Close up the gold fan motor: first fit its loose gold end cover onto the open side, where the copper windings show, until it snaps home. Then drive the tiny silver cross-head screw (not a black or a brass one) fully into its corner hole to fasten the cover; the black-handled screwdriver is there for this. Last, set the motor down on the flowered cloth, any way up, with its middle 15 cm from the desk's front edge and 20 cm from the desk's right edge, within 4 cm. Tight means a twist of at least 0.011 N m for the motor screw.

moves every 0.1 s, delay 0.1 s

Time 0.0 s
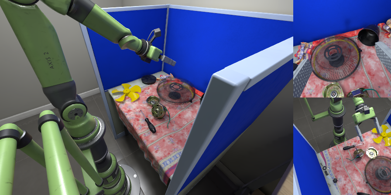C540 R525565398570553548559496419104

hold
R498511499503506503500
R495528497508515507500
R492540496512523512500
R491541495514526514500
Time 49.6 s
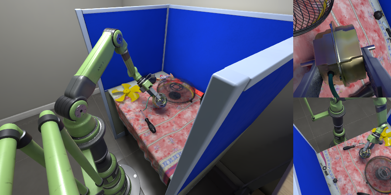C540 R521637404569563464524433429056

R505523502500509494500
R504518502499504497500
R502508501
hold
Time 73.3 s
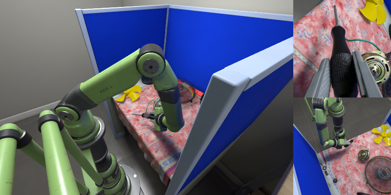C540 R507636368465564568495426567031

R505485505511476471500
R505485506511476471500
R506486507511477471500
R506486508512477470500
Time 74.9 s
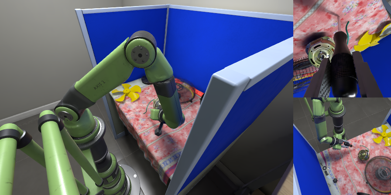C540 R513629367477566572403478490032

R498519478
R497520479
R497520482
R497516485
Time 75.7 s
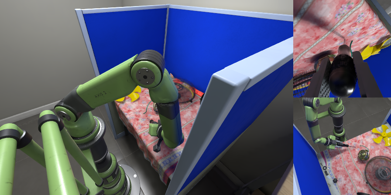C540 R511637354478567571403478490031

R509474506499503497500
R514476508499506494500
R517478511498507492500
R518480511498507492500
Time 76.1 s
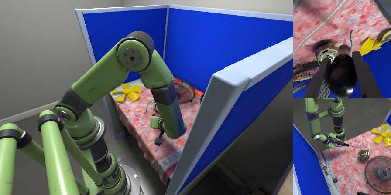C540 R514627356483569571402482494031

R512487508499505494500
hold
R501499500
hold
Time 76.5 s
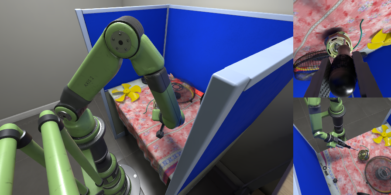C540 R519622359494571570400490501031

hold
R498505502498499498500
R496511506496498496500
R496513509
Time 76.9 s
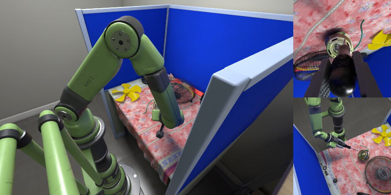C540 R519623359495572569400492501031

R498511510
R500508509
R500505508
hold
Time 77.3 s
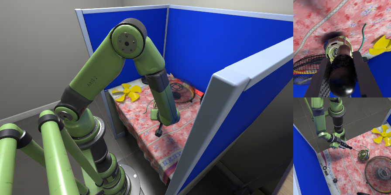C540 R518627363495573568400494500031

R500501501
hold
hold
hold
R501501502499500500500
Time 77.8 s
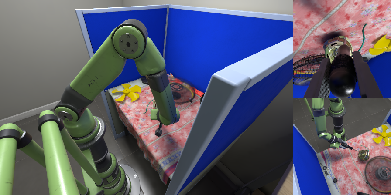C540 R518627364496573568400494500031

R501502505
R501503505
R500503504500502503500
R498501502499515517500
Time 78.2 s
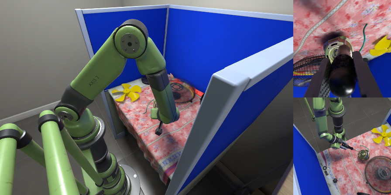C540 R518628365495574567400494500031

R497500502498530532500
R496499501497540542500
R497498502496542545500
R497497502496542545500
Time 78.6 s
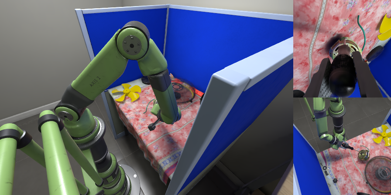C540 R517628366490573567420454538031

R498497503497541544500
R499497503497542544500
R500497503497543545500
R501497503496543545500
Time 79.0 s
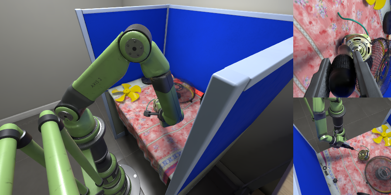C540 R516627367485570570488428569031

R502497503496543544500
R503497503497542544500
R503498502497542544500
R504498502497542544500
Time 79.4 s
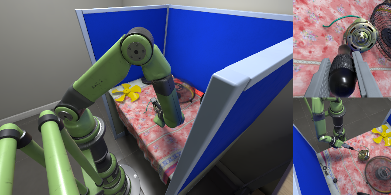C540 R517626368486565575565449556031

R504498502496542544500
R505499501496542544500
R505500500497542544500
R505501500497543544500
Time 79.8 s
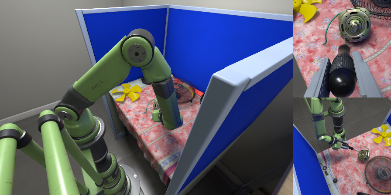C540 R518626368491562578600503509031

R503501499497543544500
R503501499496541544500
R503502498496542545500
R502503498496541545500
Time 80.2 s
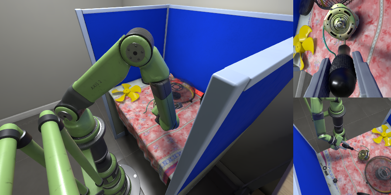C540 R520626368498563578570556456031

R501503498497542544500
R501503497497542544500
R500502497497541544500
R499503497496542545500
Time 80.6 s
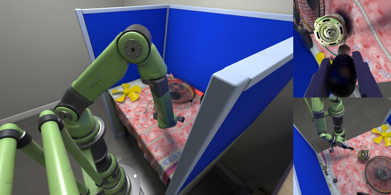C540 R520628367502567574496574433031

R498503498496541545500
R497502498497542545500
R497501498497539542500
R498500499498526528500
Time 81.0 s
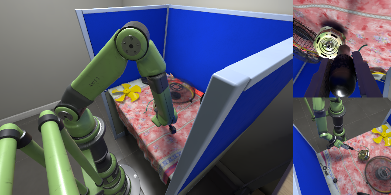C540 R520629366500572570424545453031

R500500500499512513500
R500500500
hold
hold
hold
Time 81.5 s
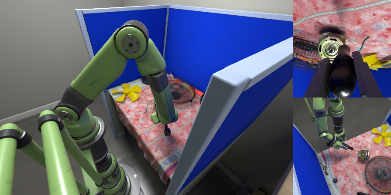C540 R519629366499573568411530466031

R497498498501504500500
R494496497501504498500
R494495497501491484500
R498494501500474469500
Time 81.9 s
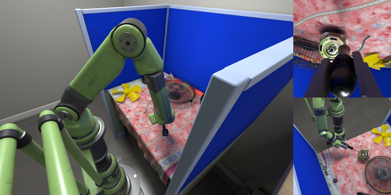C540 R518628365503572569410532469031

R502495502500463460500
R503496503501461459500
R502497502501460458500
R501497502501460457500
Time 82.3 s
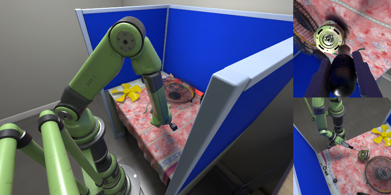C540 R518626366506569572460568438031

R500497503501460457500
R499497503501460457500
R498497503501461458500
R498497502501461458500
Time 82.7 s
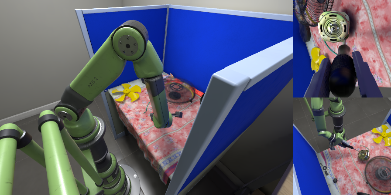C540 R518625367505565576537570438031

R498498502501460457500
R497498501501461457500
R496499501501461458500
R496499501500463460500
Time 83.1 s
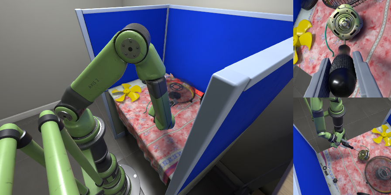C540 R517624368500562579592531475031

R498499501500475474500
R499499500500489488500
R500500500
hold
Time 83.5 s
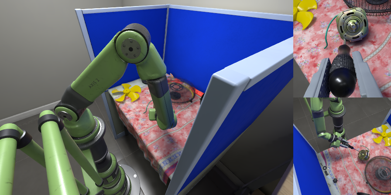C540 R516624368496562578600501503031

R500500500500500500500
R499501499500492492500
R497503498500478477500
R496503497501467465500
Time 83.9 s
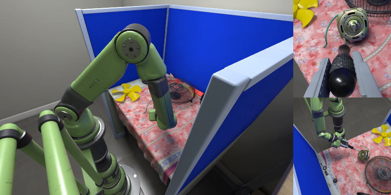C540 R516624368496563578599495510031

R496502498501462460500
R498502498501462459500
R498502498500461458500
R499502498501462459500
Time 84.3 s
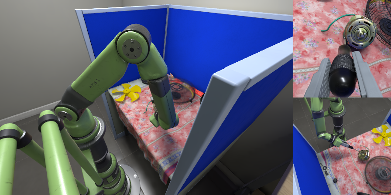C540 R515625367491565575567448553031

R499501498501462459500
R500502498501462459500
R500502498500462459500
R501502498500461459500
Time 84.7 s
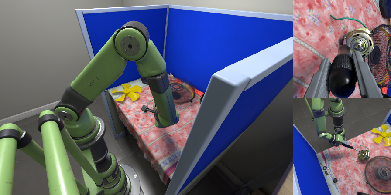C540 R514626366491569571497428569031

R501501498500461459500
R502501499501462459500
R502501499501462459500
R502501499501462459500
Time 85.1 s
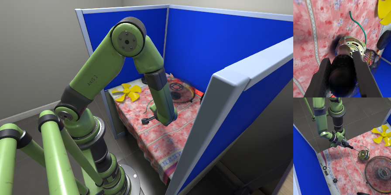C540 R515627365494573568429449549031

R503501500501461459500
R502501500500469467500
R501501500500483482500
R500500500
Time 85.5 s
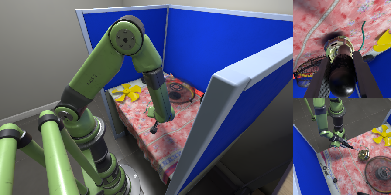C540 R516627365499574567401492508031

hold
hold
R501501501500499500500
R502502502
R502503503
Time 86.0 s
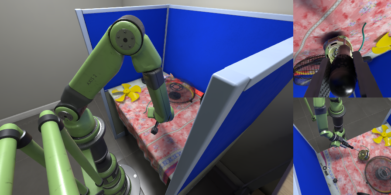C540 R516627365499574567400493506031

R500503503
hold
hold
hold
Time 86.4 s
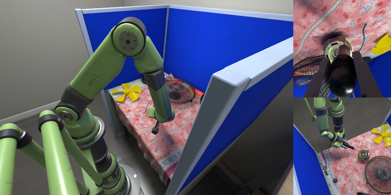C540 R516628366499574567400493505031

R496499498500503499500
R493497496500505499500
R494498498
hold
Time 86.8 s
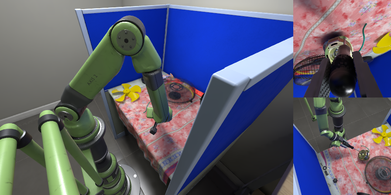C540 R515628366502574567401494509031

R500501502
hold
hold
hold
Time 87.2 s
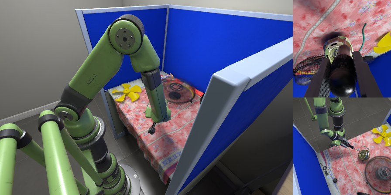C540 R514628366502574567401494510031

R500500500500501500500
R500501501
R500502502
hold
hold
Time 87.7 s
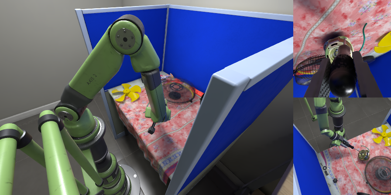C540 R514628366503574567401494510031

hold
hold
R498500501500515515500
R497500501501529531500
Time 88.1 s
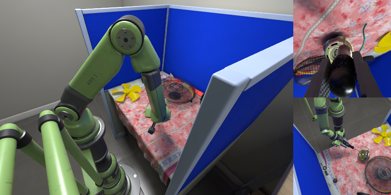C540 R514629366503574568401493511031

R497499502501538540500
R497499502501538541500
R497498502501538541500
R498498502501539541500
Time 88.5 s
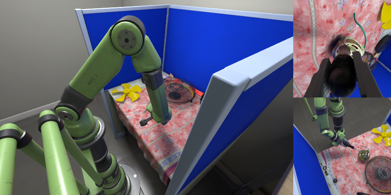C540 R513628367497573568433448553031

R499498503501539541500
R500498503501539541500
R501497503501539541500
R501497503501539541500
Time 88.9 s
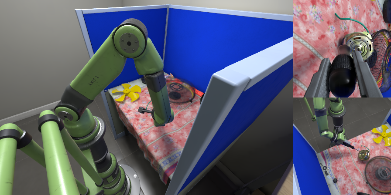C540 R513627368494570571503429570031

R502498503501539541500
R502498503501538541500
R503498502501538541500
R503498502501538540500
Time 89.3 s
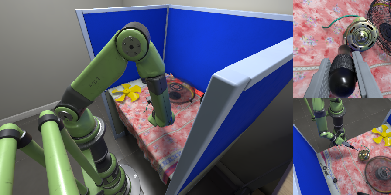C540 R513626369494566575572450549031

R503499501501538540500
R503499501501536538500
R503500500501525526500
hold
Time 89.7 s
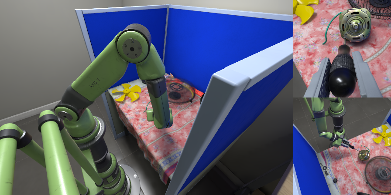C540 R514626369498563578600497504031

R501500500500502502500
hold
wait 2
R500498498
R500497497
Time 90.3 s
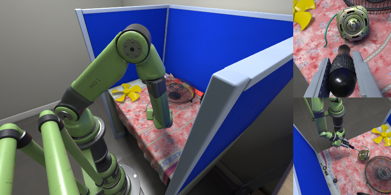C540 R515626369499563578600502500031

R499497497
hold
hold
hold
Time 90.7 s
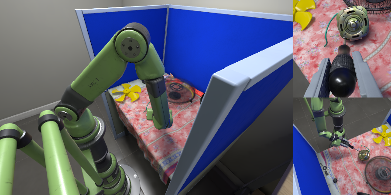C540 R515625368499563578600502500031

R499499500500486485500
R497500499499472470500
R497500499499463461500
R497501499499462460500
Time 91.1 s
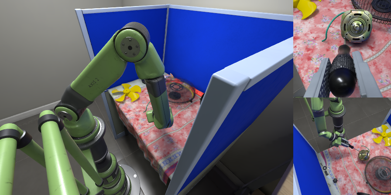C540 R514625368497564577595477523031

R497501499499462460500
R497502498499462460500
R498502497499463460500
R499503497499463460500
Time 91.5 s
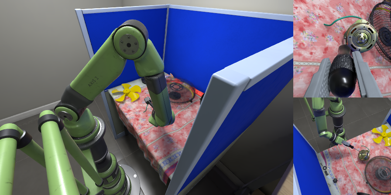C540 R513626368493567574547437562031

R499503498499463460500
R500503498499462460500
R501502498499462460500
R501502497499462460500
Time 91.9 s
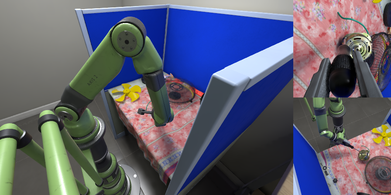C540 R513627367495571570476431568031

R502502497499463460500
R502502498499463460500
R503502499499463460500
R503502500499464462500
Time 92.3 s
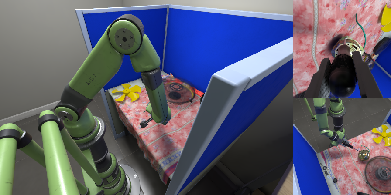C540 R513628366499574568417462541031

R502501500499476475500
R501500500500489489500
hold
hold
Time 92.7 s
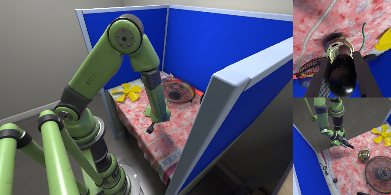C540 R514628366502574567402489515031

hold
R498501502500502500500
R497501503500503500500
R497501503500505503500
R498500502500508508500
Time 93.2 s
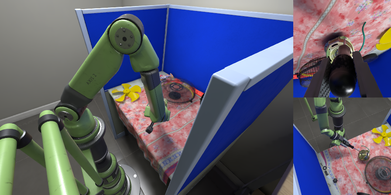C540 R514628366504574567402489517031

R498500501501514515500
R498500501501520521500
R497500501502527529500
R497499502502533536500
